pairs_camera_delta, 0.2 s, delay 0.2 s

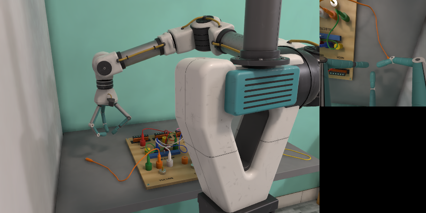R -197 124 990, 0 95 32, -100 -2 8, 24, tips 0 -18 168, 16 9 168, -16 9 168. Base. Camera 516, -1 -95 -31

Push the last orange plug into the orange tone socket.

position x=-23 y=-9 z=-10 rotation rx=-0.3 ry=-32.4 rz=-10.8 grip=-1 thumb thumb_x=+0 thumb_y=+0 thumb_z=+0 index index_x=+0 index_y=+0 index_z=+0 middle middle_x=+0 middle_y=+0 middle_z=+0 | base forward=+0 left=+0 turn_left=+0.0
